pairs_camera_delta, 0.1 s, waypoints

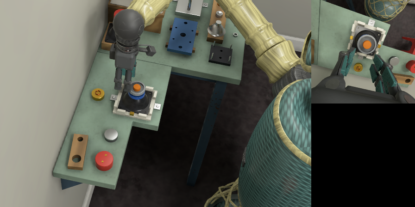R -96 -78 1527, -9 61 78, -18 77 -62, 52. Camera 1273, 9 -61 -79

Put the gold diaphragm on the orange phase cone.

position x=-68 y=+4 z=+23 rotation rx=+0.0 ry=+0.0 rz=+0.4 grip=+4
